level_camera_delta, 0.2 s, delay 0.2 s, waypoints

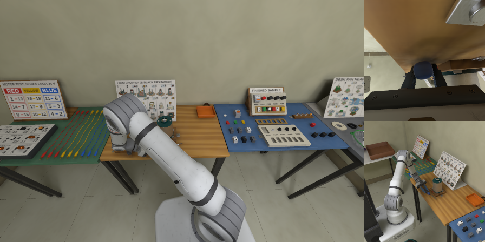R -149 693 452, 79 57 23, -27 -2 96, 33. Base. Camera 710, 0 71 71, 100 0 0

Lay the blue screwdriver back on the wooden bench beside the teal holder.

R500500500499501501515 B500500500
